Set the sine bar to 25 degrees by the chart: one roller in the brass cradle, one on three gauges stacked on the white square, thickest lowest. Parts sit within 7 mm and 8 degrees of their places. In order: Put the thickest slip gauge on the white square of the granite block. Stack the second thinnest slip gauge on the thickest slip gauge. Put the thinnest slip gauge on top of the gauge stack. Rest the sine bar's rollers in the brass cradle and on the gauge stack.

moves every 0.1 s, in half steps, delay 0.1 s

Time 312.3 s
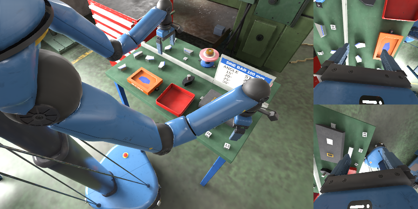C555 R569661330502600501476501403094e496628306 L507662461502600500431502428094e444626416

hold
B499502499
B497506498
B494512496
B491518493
B488524491
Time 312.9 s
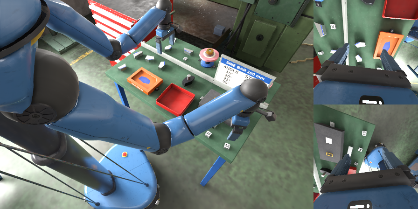C555 R566662331502600501476502403094e493628307 L506662462502600500430502429094e442626418

B486529490
B483534488
B481538486
B480541485
B480543484
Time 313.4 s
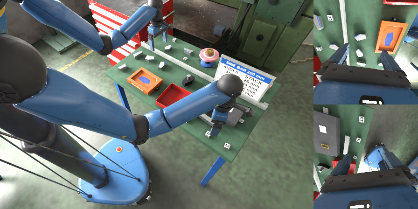C555 R550662336502600501471502404094e477628315 L495662470502600500427502432094e431626428

B479545483
B478546483
B477547483
B477547483
B478546483
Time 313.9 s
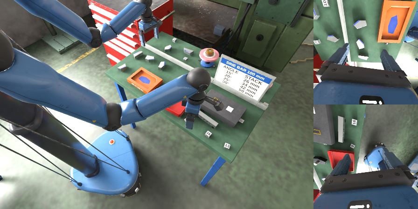C555 R525661346502600501464502407094e449628331 L480662484502600500422502437094e412626447

B479543484
B480540485
B482537486
B484534488
B486529489
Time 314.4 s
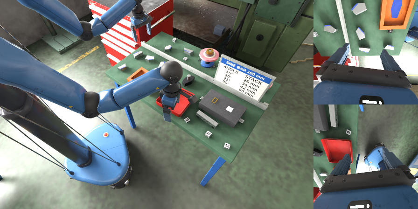C555 R508661354502600501459502409094e433628342 L470662494502600499419502441094e401626459

L501500499 B488523491
B491518493
B494513496
B497506498
B499505498
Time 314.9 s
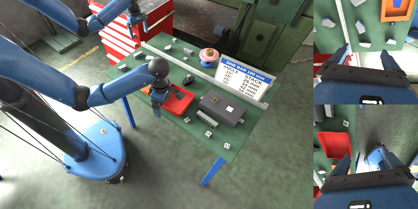C555 R499661359502600500457501410094e422628349 L465662499502600499417502444094e394626468

B501514495
B502529491
B502540487
B502545486
B502542487
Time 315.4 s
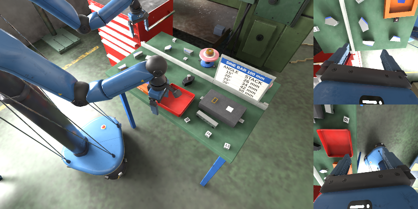C555 R495662367502600501454502411094e417628362 L466662509502600500415502447094e394626482

B502533490
B501517494
hold
B500498499
hold
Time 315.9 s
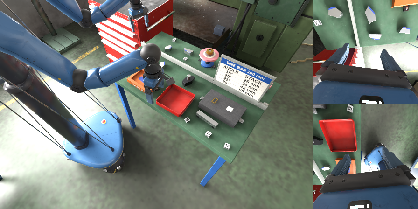C555 R492661376502600500452501412094e415628370 L466662518502600499414501448094e393626490

R497498500 B500502499
B500505500
B500507499
B500507499
B500507498
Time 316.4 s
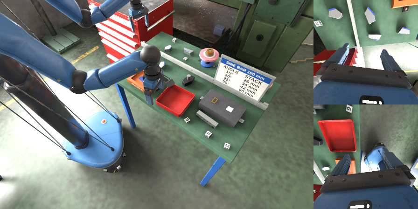C555 R491661376502600500452501413094e414628371 L466662519502600499414502449094e394626491

B501507497
B501507497
B500507497
B500508497
B501509497
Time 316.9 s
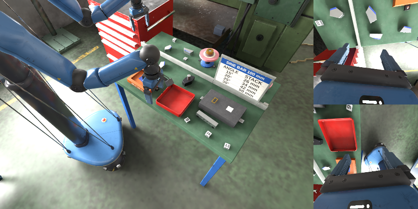C555 R490662378502600501450502413094e413628375 L467662520502600499413502450094e394626495

B501510498
B500511497
B500511496
B501510496
B501510497
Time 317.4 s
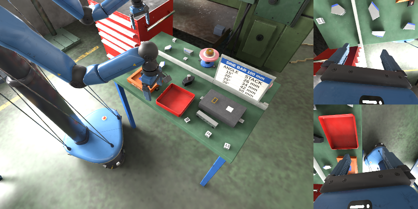C555 R489662382502600500450501414094e412628379 L467662525502600499413502451094e394626499

B500510497
B500510497
B501510497
B501511497
B500510496
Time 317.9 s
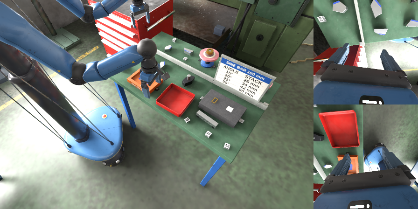C555 R488661385502600500449502414094e411628383 L468662529502600499412502452094e394626504

B500509496
B501509497
B501509498
B500508498
B500507498
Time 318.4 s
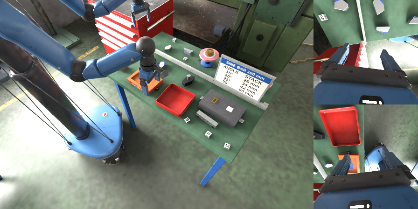C555 R487661389502600500448502415094e410628388 L468662532502600499412502453094e394626509

B500507498
B500506498
B500505498
B501504498
B501503499
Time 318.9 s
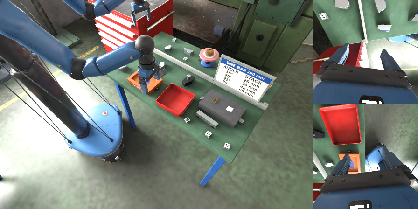C555 R486661391502600500447501415094e409628391 L469662535502600499411502454094e394626512

B500502499
hold
hold
hold
hold
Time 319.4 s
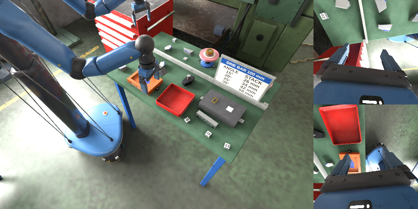C555 R486661391502600500447501415094e408628392 L469662535502600499411502454094e394626513

hold
hold
hold
hold
hold
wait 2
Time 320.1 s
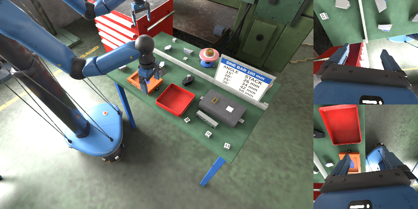C555 R486661391502600500447502415094e408628392 L469662535502600499411502454094e394626513

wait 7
B499501497
B496506488
B491512474
B485519459
B481525448
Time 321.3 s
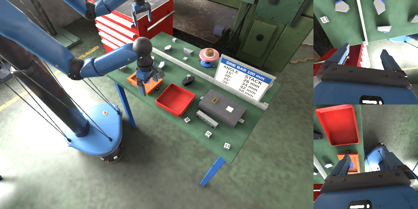C555 R480662386502600500442501419094e400628391 L472662530502600499409501459094e395626512

B478530439
B477533433
B476534429
B477534430
B478532433
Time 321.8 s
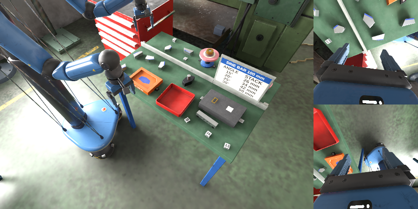C555 R451661371502600500426502433094e377628392 L474661513502600499402502480094e397626512

B481528440
B484523449
B487518461
B491512475
B496505489
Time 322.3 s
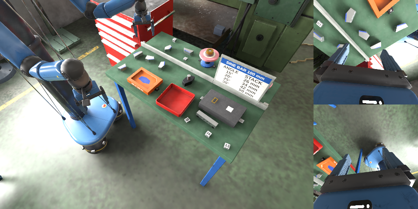C555 R421661362502600499413502451094e354628398 L475662496502600498400502501094e399626512

B499505494
B500513488
B500525476
B499536466
B499544460
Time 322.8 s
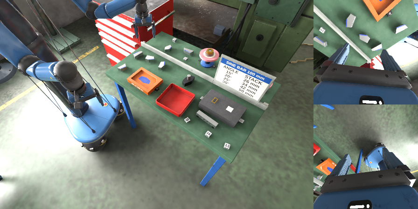C555 R416662361502600500410502456094e351628403 L477661492502600499400502507094e402626513

B499550455
B499553451
B499554449
B500552450
B501548454
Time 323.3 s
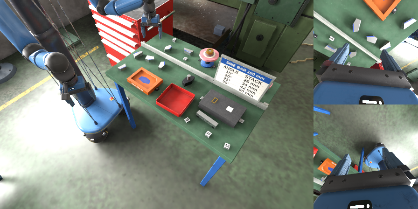C555 R405661372502600498404501472094e347628423 L488662491501600498403502524094e417626523

B500542459
B500534467
B499525476
B499515486
hold
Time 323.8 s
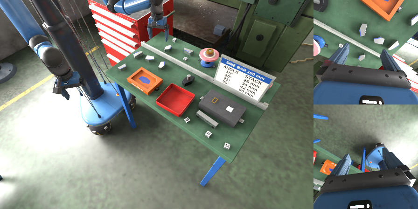C555 R398661380502600498401501486094e348628439 L497662486501600498408501538094e431626528

hold
hold
hold
hold
hold
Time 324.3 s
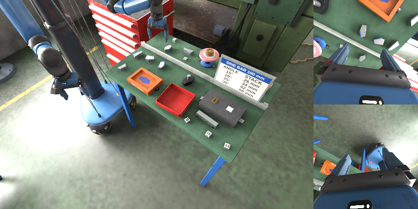C555 R396662379502600499401502487094e347628440 L496662484501600498408502539094e432626528

hold
hold
hold
hold
R501502499491524492460 L502504510494494497460
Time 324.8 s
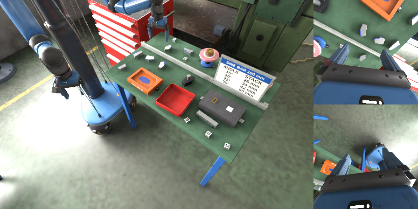C555 R397661380502600498401501487094e348628440 L497662485501600498408502539094e432626528

R506502500484552485460 L510512525488488495460
R504502504485576484460 L514522545484480499460
R504502504489592482500 L517526559480474504500
R504504504493598481460 L519528560479472505460
R506506503496600478471 L517528556480470504474
